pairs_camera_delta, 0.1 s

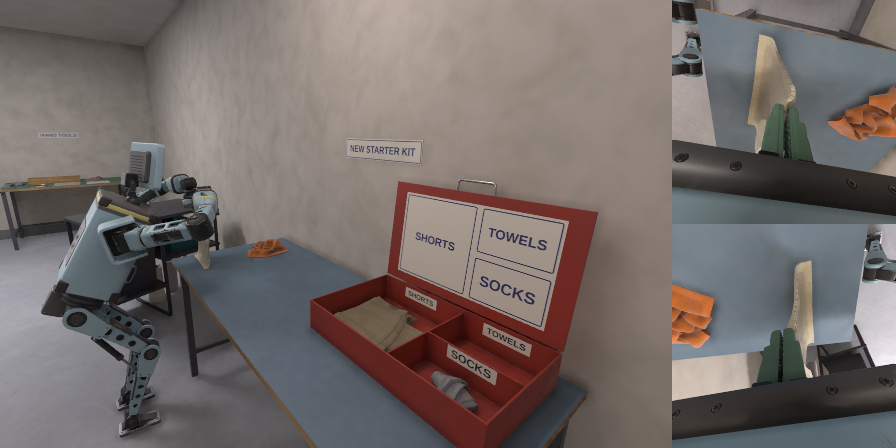R -689 18 1828, -8 85 52, -80 26 -54, 2. L -830 -37 2018, 17 96 21, 81 -26 52, 4. Base. Camera 1561, 1 -97 -26

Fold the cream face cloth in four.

R: position x=+12 y=+9 z=+12 rotation rx=-0.7 ry=-0.2 rz=+0.7 grip=-2 | L: position x=+12 y=+9 z=+12 rotation rx=-0.7 ry=-0.2 rz=+0.7 grip=+2 | base forward=+0 left=+0 turn_left=+0.0
